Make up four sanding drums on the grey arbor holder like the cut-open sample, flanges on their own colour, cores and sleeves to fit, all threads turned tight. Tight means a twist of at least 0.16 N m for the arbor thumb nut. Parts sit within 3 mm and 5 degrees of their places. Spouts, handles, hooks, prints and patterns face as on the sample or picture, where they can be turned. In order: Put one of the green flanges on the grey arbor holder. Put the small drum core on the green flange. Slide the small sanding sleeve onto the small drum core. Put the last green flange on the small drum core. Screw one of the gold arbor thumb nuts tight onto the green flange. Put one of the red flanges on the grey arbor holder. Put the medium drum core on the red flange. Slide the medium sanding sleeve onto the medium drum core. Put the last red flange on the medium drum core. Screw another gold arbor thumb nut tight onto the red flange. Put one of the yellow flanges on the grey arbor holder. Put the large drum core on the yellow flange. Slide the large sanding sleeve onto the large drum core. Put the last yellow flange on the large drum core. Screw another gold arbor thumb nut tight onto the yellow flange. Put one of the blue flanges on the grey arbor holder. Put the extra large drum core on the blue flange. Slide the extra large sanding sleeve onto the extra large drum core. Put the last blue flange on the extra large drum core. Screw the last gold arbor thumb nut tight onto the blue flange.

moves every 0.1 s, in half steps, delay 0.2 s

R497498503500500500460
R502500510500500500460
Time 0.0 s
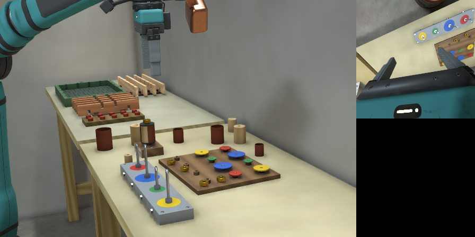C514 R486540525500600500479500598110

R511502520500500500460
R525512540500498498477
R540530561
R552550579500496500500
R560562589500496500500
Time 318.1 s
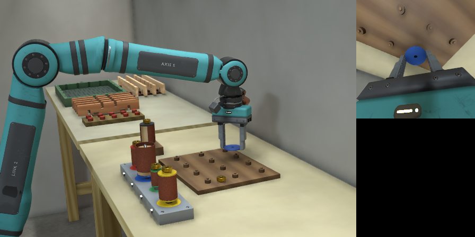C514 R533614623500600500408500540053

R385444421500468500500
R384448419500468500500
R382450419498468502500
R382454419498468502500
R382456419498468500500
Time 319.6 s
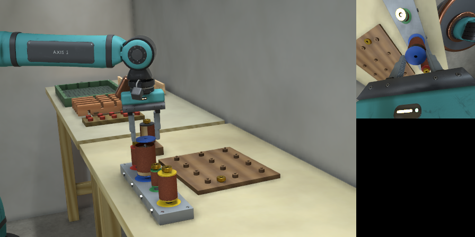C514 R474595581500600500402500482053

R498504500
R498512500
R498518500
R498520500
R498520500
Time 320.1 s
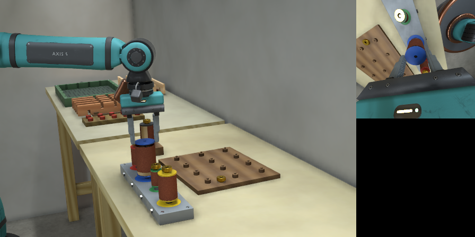C514 R474597581500600500402500482053

R498520500
hold
hold
hold
hold
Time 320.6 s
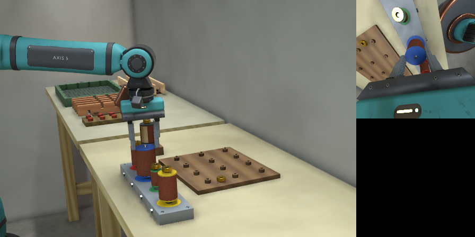C514 R474600581500600500402500482053

R498502500500500500515
hold
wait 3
R498498498
hold
hold
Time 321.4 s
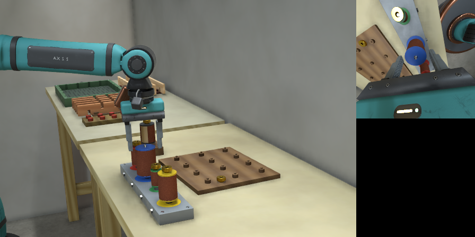C514 R474601581500600500402500482068

R498484500500494500500
R502468500500488500469
R516450499500482500500
R536442498500476500500
R569462495500470500500
R595488494500464500500
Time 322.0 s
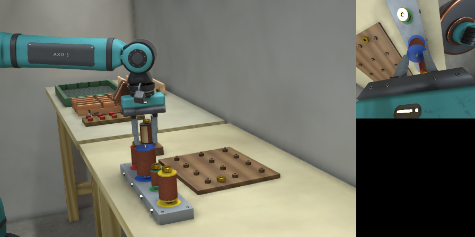C514 R476594581500600500404500473037

R610522490500462500500
R617544491500460500500
R615558491500460500500
R613564492500458500500
R611568492500458498500
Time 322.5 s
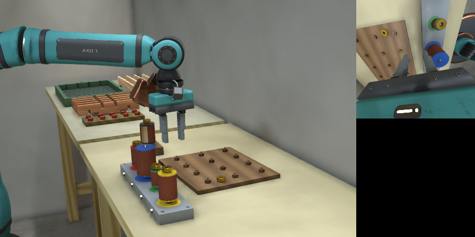C514 R498598580500600500414500449037

R607572493500460498500
R595570494500462498500
R579564495500466498500
R554552496500474498500
R532538497500482498500
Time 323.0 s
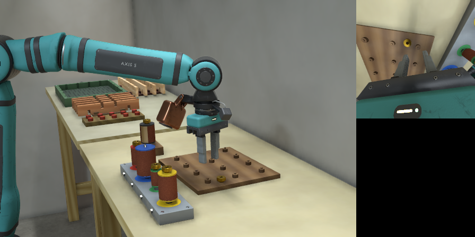C514 R519613578500600500432500426037

R514522499500488500500
R504510501500494500500
hold
R498498500
hold
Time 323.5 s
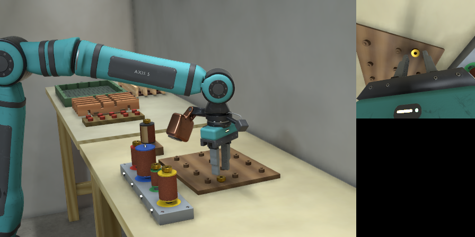C514 R524618578500600500439500421037

hold
R498510502
R498522502
R498530502
R498530500
R498518500
hold
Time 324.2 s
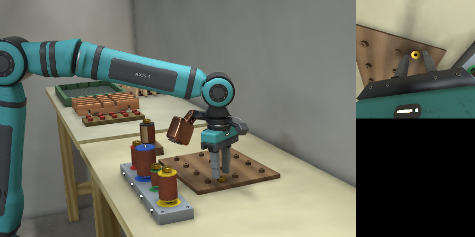C514 R524622578500600500439500421037

hold
R498498500500500500463
hold
hold
hold
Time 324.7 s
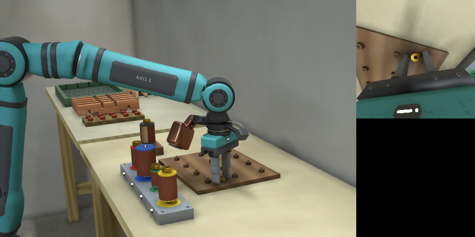C514 R524624578500600500439500421023

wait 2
R498484500500498500500
R496466501500494500500
R494436501500488500500
R486412503500484498500
R462400504500482498500
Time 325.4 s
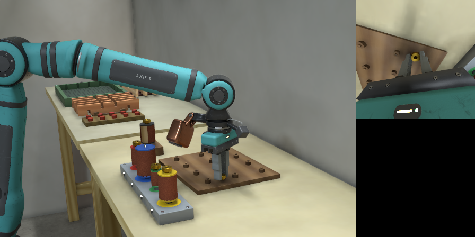C514 R524620578500600500441500419022

R432402507500480500500
R405414506500478500500
R387428508500478500500
R377442510500478500500
R373452509500478500500
